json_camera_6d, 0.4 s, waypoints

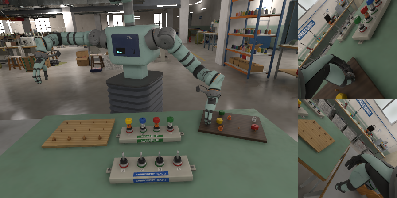R -581 -106 993, 3 93 38, -8 38 -92, 50, tips 12 8 105, 20 71 106, 5 70 106. L 279 105 855, 3 93 37, 33 -36 87, 11, tips 13 -27 104, 20 -49 105, 6 -53 105. Base. Camera 457, -3 -93 -37
{"right": {"position": [-0.581, -0.106, 0.993], "rotation": [0.997, 0.005, -0.080, -0.075, 0.378, -0.923], "gripper": 0.050, "thumb": [0.012, 0.008, 0.105], "index": [0.020, 0.071, 0.106], "middle": [0.005, 0.070, 0.106]}, "left": {"position": [0.279, 0.105, 0.855], "rotation": [-0.944, -0.094, 0.315, 0.327, -0.362, 0.873], "gripper": 0.011, "thumb": [0.013, -0.027, 0.104], "index": [0.020, -0.049, 0.105], "middle": [0.006, -0.053, 0.105]}, "base": [0.000, 0.000, 0.000]}

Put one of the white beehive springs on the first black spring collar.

{"right": {"position": [-0.581, -0.106, 0.993], "rotation": [0.997, 0.003, -0.080, -0.075, 0.378, -0.923], "gripper": 0.051, "thumb": [0.012, 0.008, 0.105], "index": [0.020, 0.071, 0.106], "middle": [0.005, 0.071, 0.105]}, "left": {"position": [0.270, 0.077, 0.833], "rotation": [-0.944, -0.094, 0.315, 0.327, -0.362, 0.873], "gripper": 0.000, "thumb": [0.013, -0.035, 0.102], "index": [0.019, -0.045, 0.103], "middle": [0.006, -0.049, 0.103]}, "base": [0.000, 0.000, 0.000]}
